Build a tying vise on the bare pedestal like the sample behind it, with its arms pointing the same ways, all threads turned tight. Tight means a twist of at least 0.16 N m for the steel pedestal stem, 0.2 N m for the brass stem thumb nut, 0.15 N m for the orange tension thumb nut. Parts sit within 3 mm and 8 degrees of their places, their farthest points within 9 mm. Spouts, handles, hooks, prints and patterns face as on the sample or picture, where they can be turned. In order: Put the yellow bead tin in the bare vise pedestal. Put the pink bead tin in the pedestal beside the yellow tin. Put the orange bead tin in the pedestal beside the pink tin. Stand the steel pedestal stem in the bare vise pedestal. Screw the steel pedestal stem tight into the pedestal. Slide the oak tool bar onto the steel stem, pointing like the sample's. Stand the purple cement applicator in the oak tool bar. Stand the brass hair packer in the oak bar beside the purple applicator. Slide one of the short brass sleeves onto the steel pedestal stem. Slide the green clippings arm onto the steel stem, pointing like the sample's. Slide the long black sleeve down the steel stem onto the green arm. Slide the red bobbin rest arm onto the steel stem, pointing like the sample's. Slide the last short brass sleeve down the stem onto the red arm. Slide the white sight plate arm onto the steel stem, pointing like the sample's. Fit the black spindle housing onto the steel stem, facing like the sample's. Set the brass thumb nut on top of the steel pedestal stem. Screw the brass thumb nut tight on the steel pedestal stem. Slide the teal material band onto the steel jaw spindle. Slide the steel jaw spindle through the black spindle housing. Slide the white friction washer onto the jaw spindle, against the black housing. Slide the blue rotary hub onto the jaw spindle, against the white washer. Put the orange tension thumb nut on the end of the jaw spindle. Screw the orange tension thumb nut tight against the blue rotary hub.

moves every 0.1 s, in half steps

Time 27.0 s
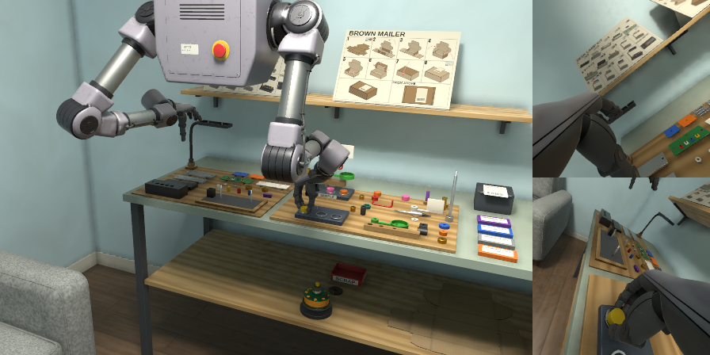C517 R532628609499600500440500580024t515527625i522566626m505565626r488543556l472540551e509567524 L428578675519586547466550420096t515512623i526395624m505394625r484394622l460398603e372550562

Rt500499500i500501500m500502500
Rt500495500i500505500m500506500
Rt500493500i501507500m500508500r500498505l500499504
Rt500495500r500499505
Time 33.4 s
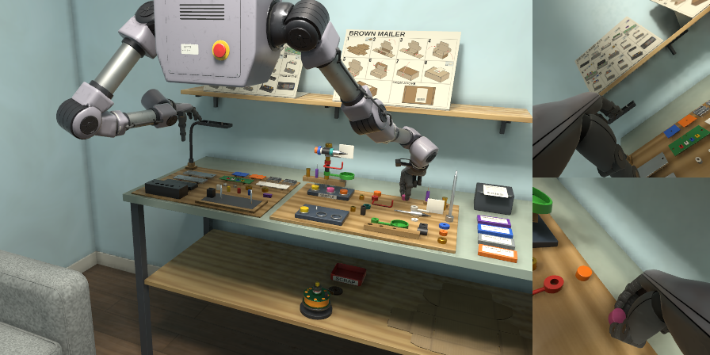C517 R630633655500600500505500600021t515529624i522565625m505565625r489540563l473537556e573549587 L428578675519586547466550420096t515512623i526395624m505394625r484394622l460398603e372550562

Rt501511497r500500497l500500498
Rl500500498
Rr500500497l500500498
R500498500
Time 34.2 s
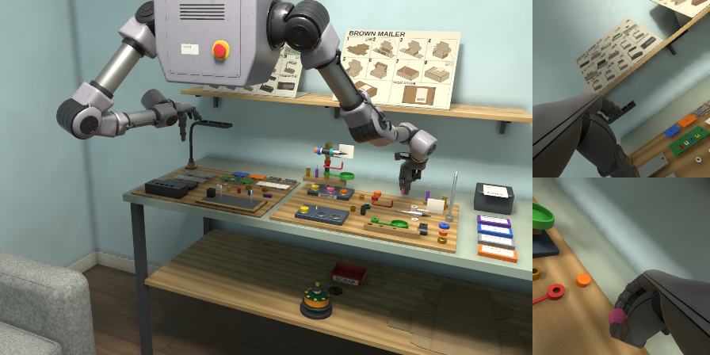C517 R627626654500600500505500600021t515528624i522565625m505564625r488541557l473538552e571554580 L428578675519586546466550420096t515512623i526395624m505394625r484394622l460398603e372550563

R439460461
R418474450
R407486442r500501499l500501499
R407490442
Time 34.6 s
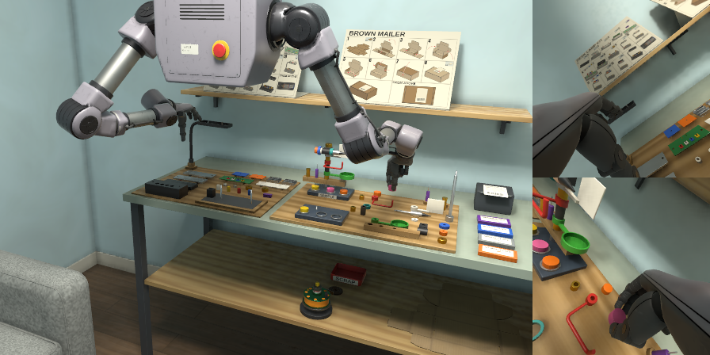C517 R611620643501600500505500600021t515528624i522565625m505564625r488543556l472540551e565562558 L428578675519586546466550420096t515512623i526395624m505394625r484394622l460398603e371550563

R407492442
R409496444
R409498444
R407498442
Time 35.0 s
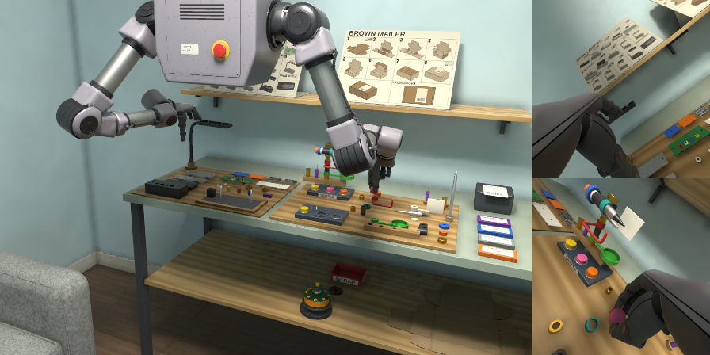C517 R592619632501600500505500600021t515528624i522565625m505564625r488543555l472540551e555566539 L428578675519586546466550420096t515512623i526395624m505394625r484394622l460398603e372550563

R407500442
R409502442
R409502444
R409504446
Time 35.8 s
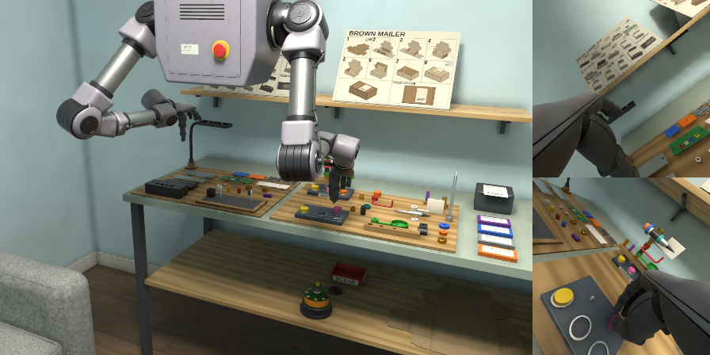C517 R554622608500600500505500600005t516538622i522559624m505559623r488543555l472540551e518564515 L428578675519586546466550420096t515512623i526395624m505394625r484394622l460398603e372550562

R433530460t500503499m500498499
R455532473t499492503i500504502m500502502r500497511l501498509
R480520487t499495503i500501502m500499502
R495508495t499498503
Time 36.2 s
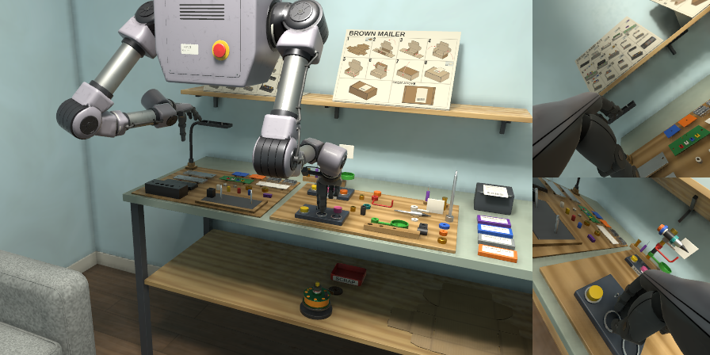C517 R545627603500600500505500600011t515534624i522560625m505559625r489540565l473538559e505561512 L428578675519586547467550420096t515512623i526395624m505394625r484394622l460398603e372550562

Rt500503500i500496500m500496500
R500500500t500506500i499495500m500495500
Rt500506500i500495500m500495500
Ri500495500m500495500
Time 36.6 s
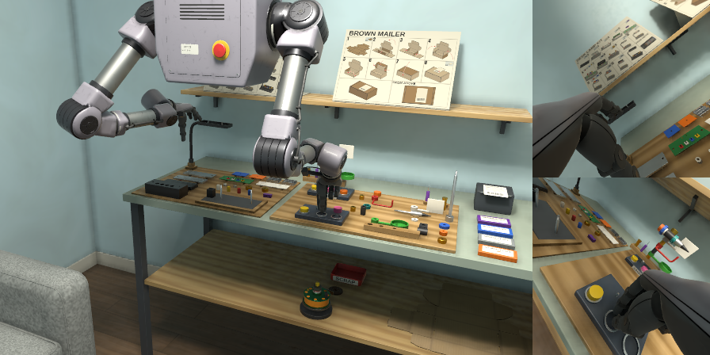C517 R545627603500600500505500600000t515540625i521555626m505553625r489540566l473538560e505561512 L428578675519586546466550420096t515512623i526395624m505394625r484394622l460398603e372550562

R500496500t500496500i500503500m500505500
R500484500t500491500i501508500m500510500
R504472503t500488500i501512500m500513500
R515464510t500488500i501512500m500512500
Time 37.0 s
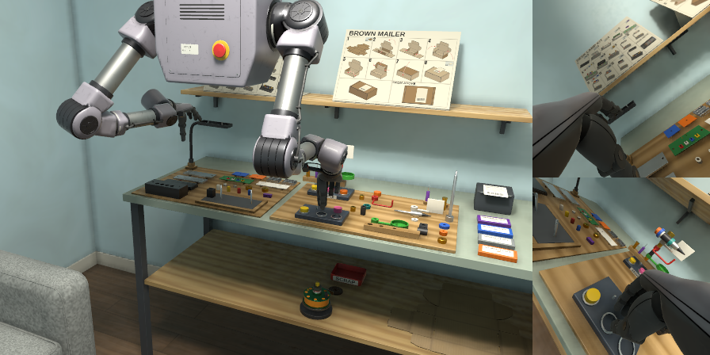C517 R546623603500600500505500600018t515531625i522564625m505564625r489540566l473538560e505561512 L428578675519586546466550420096t515512623i526395624m505394625r484394622l460398603e372550562

R531468521t500488500i501511500m500511500
R553482536t500490500i501509500m500509500
R565500542m500506500
R557510539
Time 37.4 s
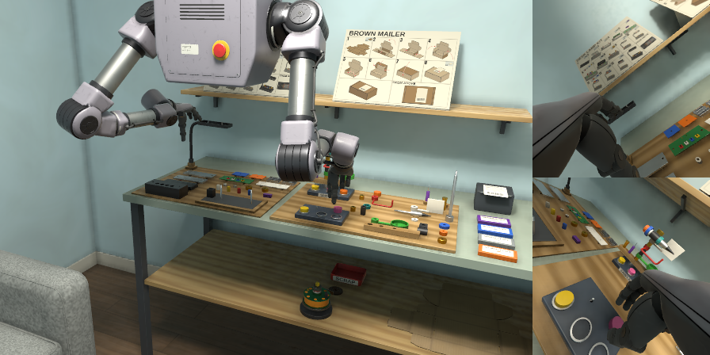C517 R557620610500600500505500600039t515520625i523574625m505574625r489540566l473538560e518564515 L428578675519586547467550420096t515512623i526395624m505394625r484394622l460398603e372550562

R537512524i500501500
R517510510
hold
R498500500
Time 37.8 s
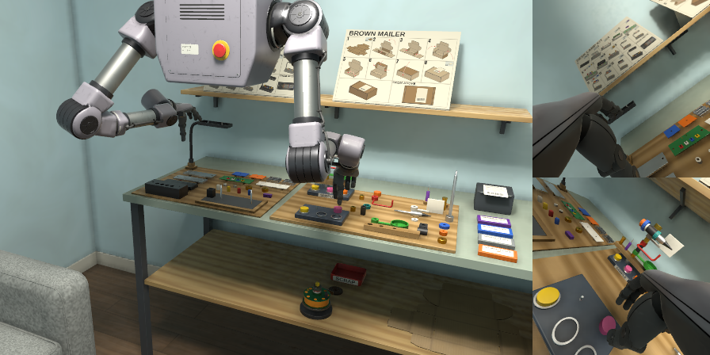C517 R560622613500600500505500600041t515519625i523575625m505575625r489540566l473538560e524565518 L428578675519586546466550420096t515512623i526395624m505394625r484394622l460398603e372550562

hold
hold
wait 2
R499510496
R497522490
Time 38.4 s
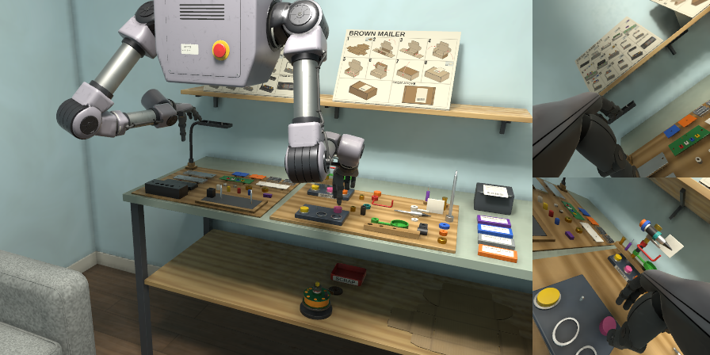C517 R560622612500600500505500600041t515519625i523575625m505575625r489540566l473538560e523565517 L428578675519586547467550420096t515512623i526395624m505394625r484394622l460398603e372550562

R497526490
R499522496
R500520502
R500518500
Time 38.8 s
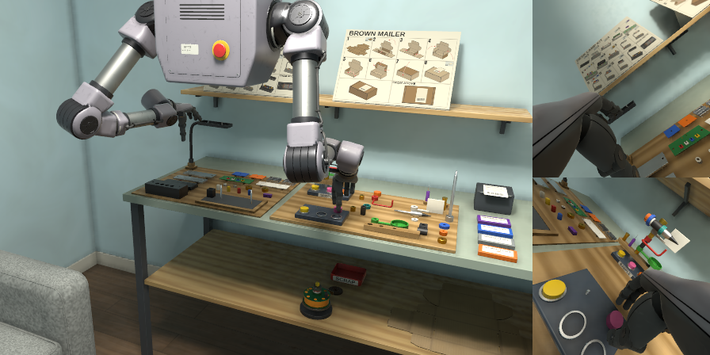C517 R559627611500600500505500600041t515519625i523575625m505575625r489540566l473538560e522565517 L428578675519586547466550420096t515512623i526395624m505394625r484394622l460398603e372550562

R500512500
hold
hold
hold
Rt500503500i500498500m500499500
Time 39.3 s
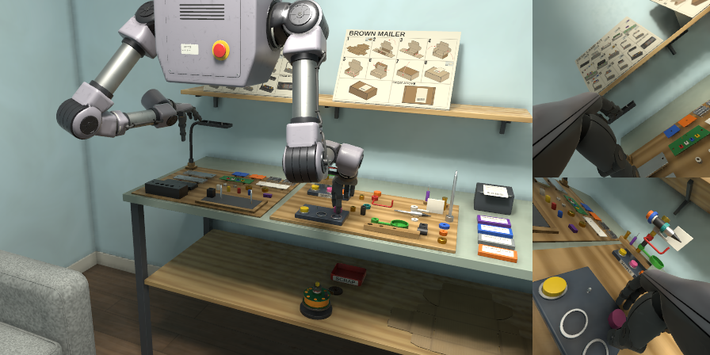C517 R560629611500600500505500600041t515519625i523575625m505575625r489540566l473538560e522566518 L428578675519586546467550420096t515512623i526395624m505394625r484394622l460398603e372550562

Rt500506500i499495500m500495500
Rt500506500i499495500
Rt500506500i499495500m500495500
Rt500505500i499494500m500495500
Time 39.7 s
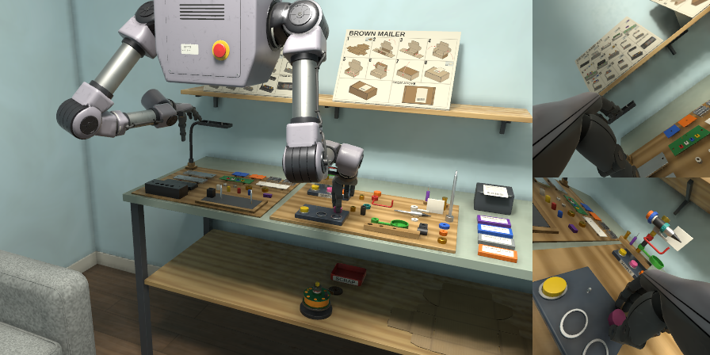C517 R559629611500600500505500600027t515526625i522568626m505569625r489540566l473538560e522566518 L428578675519586547466550420096t515512623i526395624m505394625r484394622l460398603e372550562

Rt500505500i499494500m500495500
Rt500505500i499494500m500495500
Rt500500499i500499500m500498500
Rt501505498i500497499m500499499r500500499l500500499
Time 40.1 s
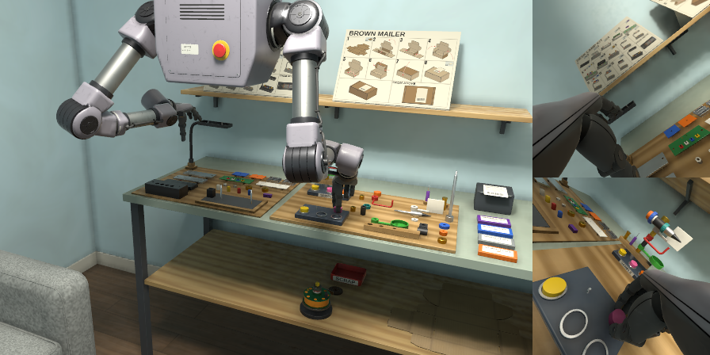C517 R559629611500600500505500600023t515527625i522565626m505566626r489540566l473538560e522566518 L428578675519586547466550420096t515512623i526395624m505394625r484394622l460398603e372550562

Rt501510497i500495498m500497498r500500497l500500497
Rt501513497i500494498m500496498
Rr500500497l500500497
Rr500500497l500500498
Rr500500497l500500498
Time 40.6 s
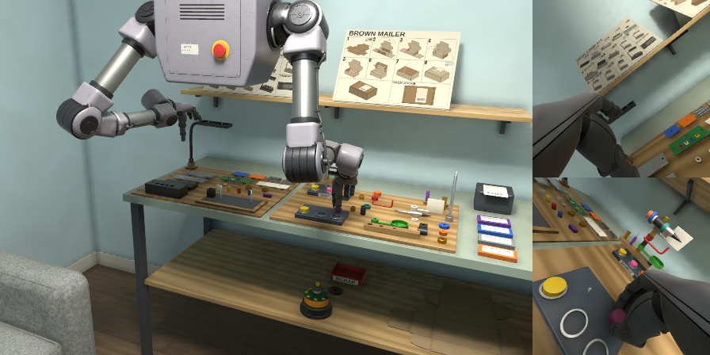C517 R559629611500600500505500600021t515529624i522565625m505566625r489540562l473538556e522566518 L428578675519586547466550420096t515512623i526395624m505394625r484394622l460398603e372550562

Ri499494498m500495498r500500497l500500498
R500498500
R500488500r500501497l500501498
R498476498
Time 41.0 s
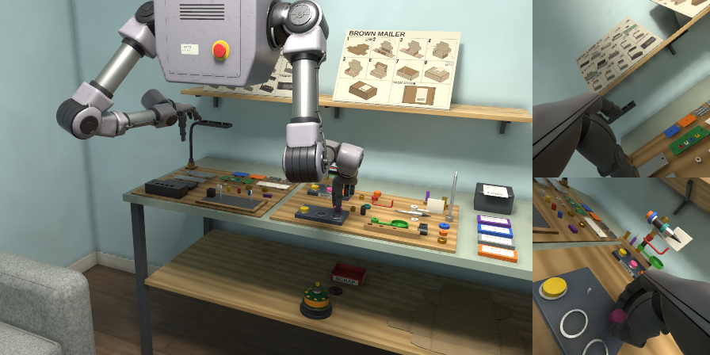C517 R559628611500600500505500600021t515529624i522564625m505566625r489540559l473538554e522565517 L428578675519586547466550420096t515512623i526395624m505394625r484394622l460398603e372550562

R489466492
R474468484r500501498l500501498
R451488473
R436510465
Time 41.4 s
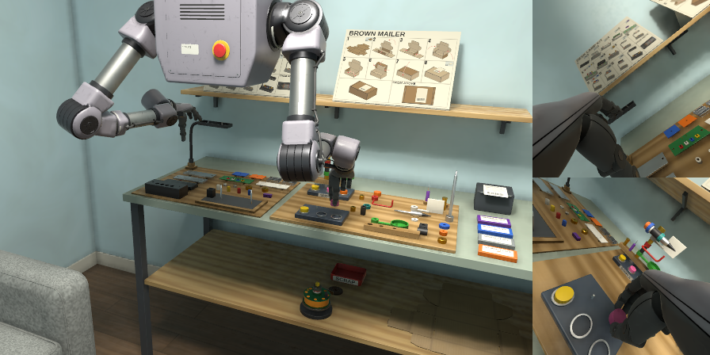C517 R554622608500600500505500600021t515529624i522564625m505566625r488542556l472539552e516563514 L428578675519586547467550420096t515512623i526395624m505394625r484394622l460398603e372550562

R440522467
R459522476
R480514487
hold
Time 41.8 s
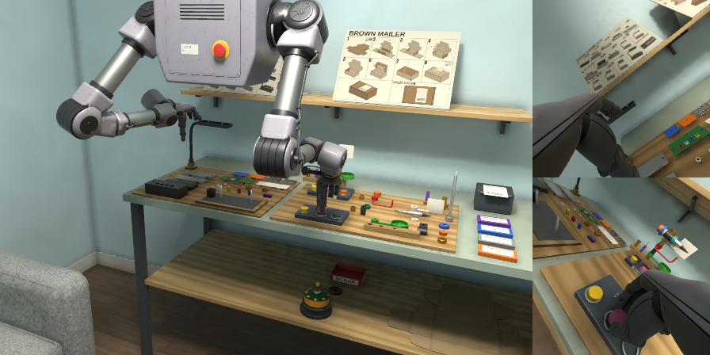C517 R545626603500600500505500600021t515529624i522564625m505566625r488542556l472540551e504561512 L428578675519586547466550420096t515512623i526395624m505394625r484394622l460398603e372550562

hold
hold
hold
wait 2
R500504500
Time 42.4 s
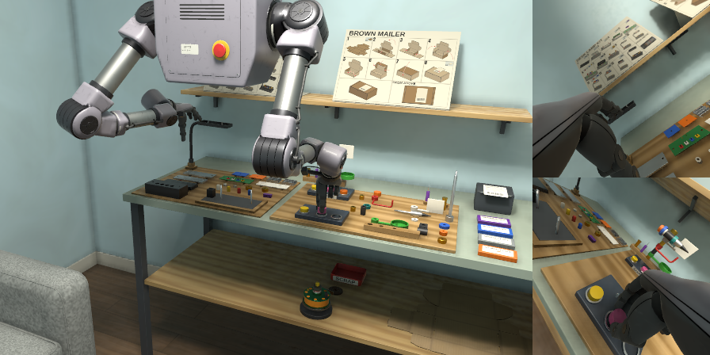C517 R545626603500600500505500600021t515529624i522564625m505566625r488542556l472540551e504561512 L428578675519586546466550420096t515512623i526395624m505394625r484394622l460398603e372550562

R500508500500500502500
R500510500
R500508500
hold
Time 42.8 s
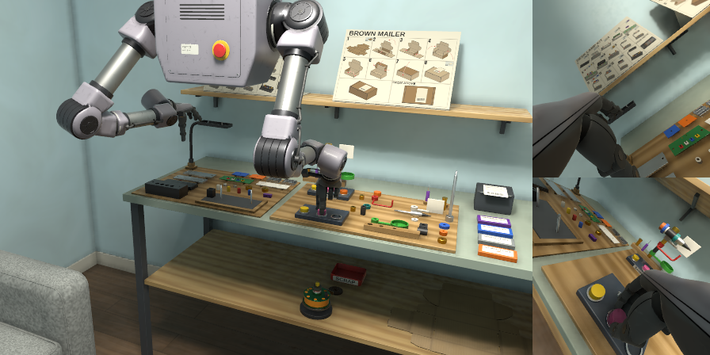C517 R545628603499600500505501600021t515529624i522564625m505566625r488542556l472540551e505561512 L428578675519586546466550420096t515512623i526395624m505394625r484394622l460398603e372550562

R500502500
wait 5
Rt501506499i500497500m500498500r500501500
Rt501500500i500499500m500499500r500500501
Rt500499500i500501500m500501500r500499500
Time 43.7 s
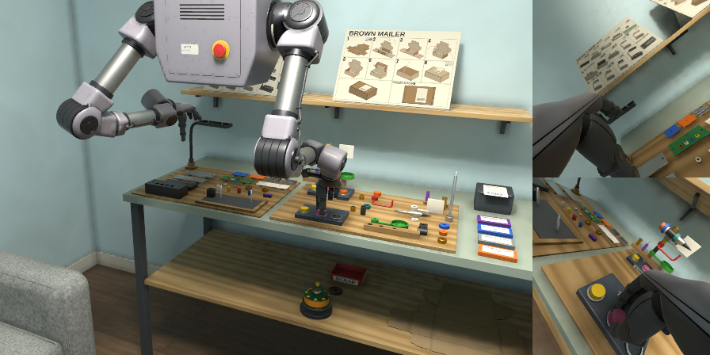C517 R545628603499600500505500600022t515529624i522565626m505566625r488542556l472540551e505561512 L428578675519586547466550420096t515512623i526395624m505394625r484394622l460398603e372550562

Rr500499500
Rt499500500i500501500m500501500
Rt500499500i500501500m500502500
Rt500495500i501505500m500505500
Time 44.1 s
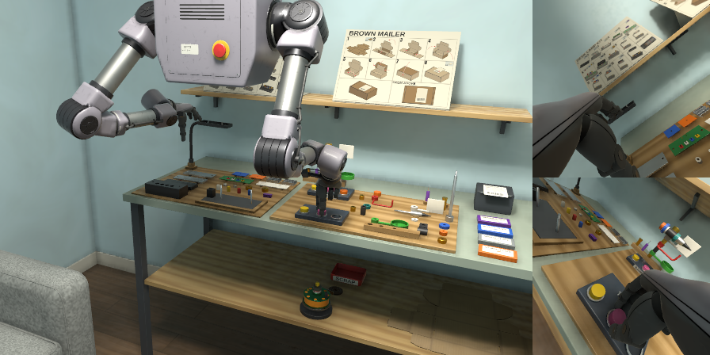C517 R545628603499600500505500600025t514527625i522566626m505568625r488541556l472540551e505561512 L428578675519586547466550420096t515512623i526395624m505394625r484394622l460398603e372550562

Rt500493500i501507500m500507500r500499505l500499504
Rm500505500r500499506
Rm500501500r500500507l500499505
Rt501499500r500500505l500499504
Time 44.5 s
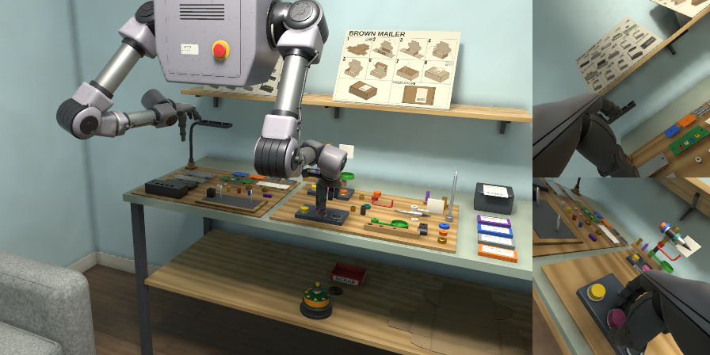C517 R545628603499600500505500600038t514521624i523573626m505574625r489540562l473538555e505561512 L428578675519586547466550420096t515512623i526395624m505394625r484394622l460398603e372550562

Rl500499504
Rr500499502
Rm500501500
Rr500500501
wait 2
